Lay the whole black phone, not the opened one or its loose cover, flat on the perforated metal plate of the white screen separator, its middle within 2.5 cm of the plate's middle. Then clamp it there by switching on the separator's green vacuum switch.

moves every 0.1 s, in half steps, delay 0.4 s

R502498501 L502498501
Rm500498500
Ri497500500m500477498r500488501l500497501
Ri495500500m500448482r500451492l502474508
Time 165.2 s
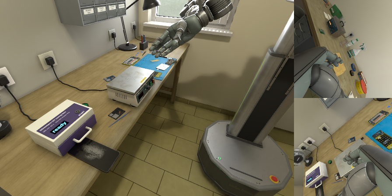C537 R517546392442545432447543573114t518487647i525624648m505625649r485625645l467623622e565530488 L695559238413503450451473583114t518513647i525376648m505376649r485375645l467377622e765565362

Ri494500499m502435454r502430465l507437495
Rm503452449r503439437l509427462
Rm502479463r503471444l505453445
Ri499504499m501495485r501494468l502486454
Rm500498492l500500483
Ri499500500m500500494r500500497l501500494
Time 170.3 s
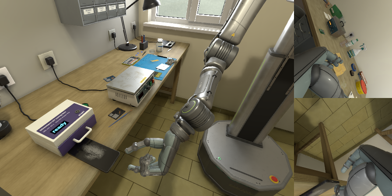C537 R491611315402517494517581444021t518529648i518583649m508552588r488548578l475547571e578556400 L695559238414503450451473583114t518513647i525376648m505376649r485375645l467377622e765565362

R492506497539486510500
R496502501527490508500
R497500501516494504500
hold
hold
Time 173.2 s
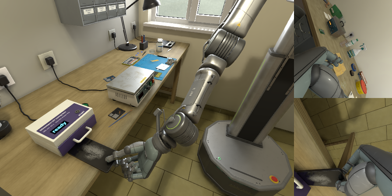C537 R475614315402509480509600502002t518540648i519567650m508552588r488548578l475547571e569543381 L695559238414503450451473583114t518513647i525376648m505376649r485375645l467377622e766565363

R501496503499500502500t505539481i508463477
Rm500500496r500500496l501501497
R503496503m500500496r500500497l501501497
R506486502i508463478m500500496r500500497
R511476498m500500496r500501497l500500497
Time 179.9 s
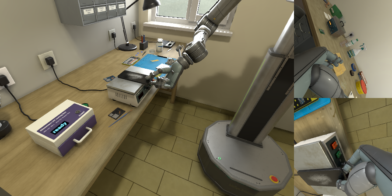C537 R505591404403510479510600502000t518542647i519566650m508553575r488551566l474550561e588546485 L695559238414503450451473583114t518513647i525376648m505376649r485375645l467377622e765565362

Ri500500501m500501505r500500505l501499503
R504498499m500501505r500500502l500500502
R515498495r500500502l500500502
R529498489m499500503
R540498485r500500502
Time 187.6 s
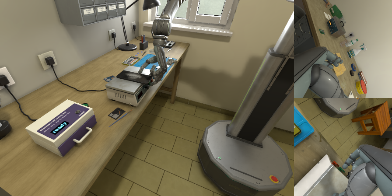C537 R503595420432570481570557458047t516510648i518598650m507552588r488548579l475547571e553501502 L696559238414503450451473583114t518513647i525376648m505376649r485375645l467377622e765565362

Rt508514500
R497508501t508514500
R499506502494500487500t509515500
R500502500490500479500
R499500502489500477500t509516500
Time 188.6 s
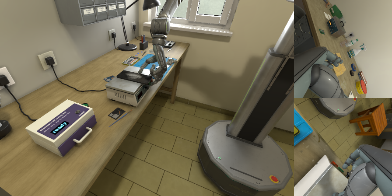C537 R503595419435573479573553457047t516511648i518598650m507552588r488548579l475547571e552499502 L696559238413503450451473583114t518513647i525376648m505376649r485375645l467377622e765565362

Rt506512500i500499500
R499510502t503504500i500496499
R499508504t502502500i500492499
R497506503t502502500i500495500
R494504504t503502500i500495500
Ri500496500
R494502504t504505501i500498500
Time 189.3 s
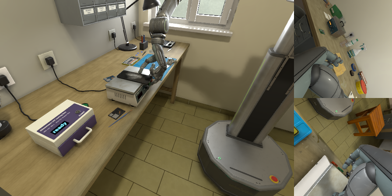C537 R503595419436574479574551456046t516511648i518596649m507552588r488548579l475547571e551498502 L696559238413503450451473583114t518513647i525376648m505376649r485375645l467377622e765565362

Rt505511500i501493499m500500498r500501498l500500498
Rt505510500i501494499m500500497r500501497
Rl500500497
Rt504509500m500500498
Ri500494500r500500499
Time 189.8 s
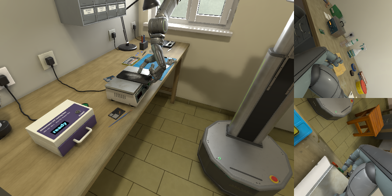C537 R503595420437575478575550456044t514510647i518590649m507552588r488548579l475547571e551498502 L696559238414503450451473583114t518513647i525376648m505376649r485375645l467377622e765565362

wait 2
Rt505510500i501493499
hold
R501506504501502498500
R504510508503502499500
R503512510504502499500
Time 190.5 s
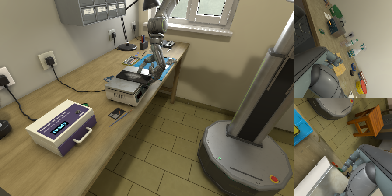C537 R502595420438575478575550456042t513511647i518588649m507552585r488548575l475547568e550497502 L695559238413503450451473583114t518513647i525376648m505376649r485375645l467377622e765565362

hold
hold
hold
hold
hold
hold
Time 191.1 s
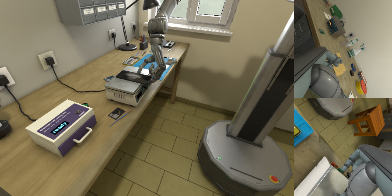C537 R502595420437575480574551456042t512510647i518587649m507552585r488548575l475547568e551498502 L696559238414503450451473583114t518513647i525376648m505376649r485375645l467377622e765565362

hold
Rt506513501
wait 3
R502508505500500494500
R507508505501500492500
R509508505500500489500
R509508503500500489500
R511508504500500487500
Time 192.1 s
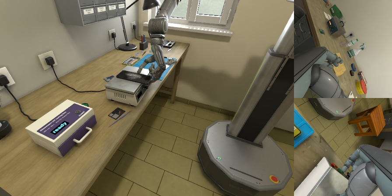C537 R503595421437575480574551456043t512509648i518586649m507552585r488548575l475547568e551498502 L696559238413503450451473583114t518513647i525376648m505376649r485375645l467377622e765565362

R511508504500500487500
hold
R508508503t509517500i500498500
Rt509519500i500497499m500500499r500500499
Rt509520500i500496499l500501499
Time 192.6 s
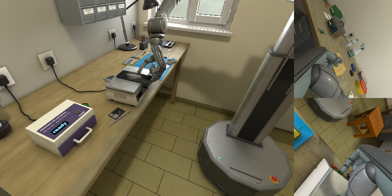C537 R503596421439577480576549457044t510507647i519583649m507552585r488548575l475547568e550498501 L696559238414503450451473583114t518513647i525376648m505376649r485375645l467377622e765565362

Rt509521500i500496499m500500499r500500498
Rt509516501i500501501
Rr499500500
Ri500501500
Rr500500501
Rm500500501
Rt509517501i500499500
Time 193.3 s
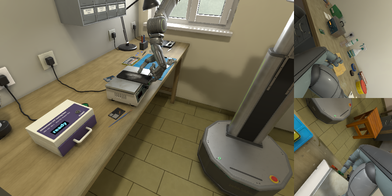C537 R504596421441578480577547457044t509506647i519582649m507552584r488548574l474548567e550497501 L696559238414503450451473583114t518513647i525376648m505376649r485375645l467377622e765565362

R503508499499500497500t509518501i500498500
R499510496500500500500t509519500i500496499m500500499
R498510493501500503500t509516501i500499500r500500499
R497510490501498503500
Rr499500500
Rm500500501r500500501
R499508497499500497500
R499508497
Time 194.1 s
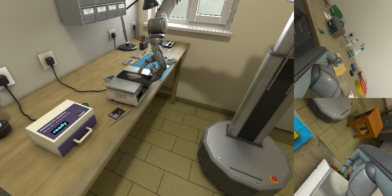C537 R504596421440577480576548457043t510506647i519582648m507552583r488548574l474548567e550498501 L696559238413503450451473583114t518513647i525376648m505376649r485375645l467377622e765565362

hold
hold
Ri504493501l501499501
hold
Ri504493501
Rt505517500
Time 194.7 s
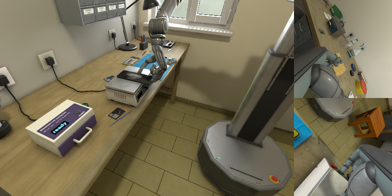C537 R504596420438576480575550458043t512506647i519583648m507552584r488548575l474548567e551499501 L696559238414503450451473583114t518513647i525376648m505376649r485375645l467377622e765565362

hold
hold
Ri500494499
R499510504
hold
R499510504
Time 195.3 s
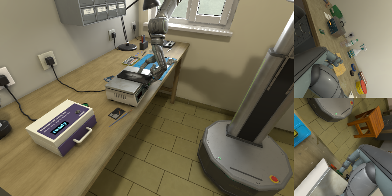C537 R504595419439577480576549457044t514505648i523580651m507552584r489548575l475547568e550499501 L696559238414503450451473583114t518513647i525376648m505376649r485375645l467377622e765565362

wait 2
Rt502509501i500497500
Rt501500500i500501500
Rt500499500
hold
Rt502501500i501501500
Rt502500500i500502500
Rt504497501i501506500
Rt506494501i498513499m500500502r500500502l500500501
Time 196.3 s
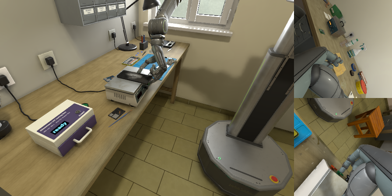C537 R504596419439577480576549457047t511502647i522581650m507552584r489548575l475547568e551500501 L696559238413503450451473583114t518513647i525376648m505376649r485375645l467377622e765565362

Rt509495501i497513499m500500503l500500502
Rt510498501i496512499m500500503r500500503
Rt511501501i497508499m500500502l500500502
Rt511502501
R503494503t510504501i499502500m500500501
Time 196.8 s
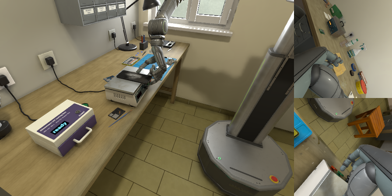C537 R504597419439577480576550457057t511496647i522590650m507552585r489548576l475547568e551500501 L695559238414503450451473583114t518513647i525376648m505376649r485375645l467377622e765565362

R508482503t510505501
R516470497506502500500t509506501
R524462487513506505500
R530456477524508511500t502504501
R532456469531512515500t495501500
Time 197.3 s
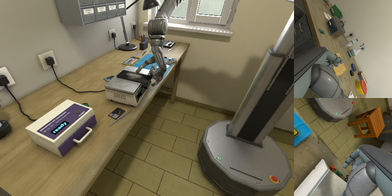C537 R504596419439577480576550458065t518494647i518601649m507552588r489548578l474547571e551500501 L695559238414503450451473583114t518513647i525376648m505376649r485375645l467377622e765565362

R527456467534514519500t493500500
R516458468536514519500t494501499
R503458469536514519500
R496460469536514519500t499502500
R491464473532514518500t499502500
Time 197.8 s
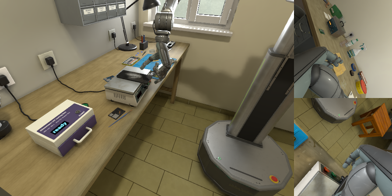C537 R507590417436576490573556461059t524500649i518600649m507552588r489548578l474547571e548498499 L695559238414503450451473583114t518513647i525376648m505376649r485375645l467377622e765565362

R483472481525510513500t499503500
R476480489516508508500t499503500
R471488498509504505500t500503500
R468494501t500503500
R468498505t500503500
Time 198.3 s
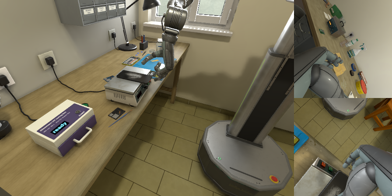C537 R508583412427567512562572470057t518501648i518600649m507552588r489548578l474547571e548512489 L695559238414503450451473583114t518513647i525376648m505376649r485375645l467377622e765565362

R473498503t500503500
Rt500503500
R497498501t500503500
R515498501t500503500
R528498500
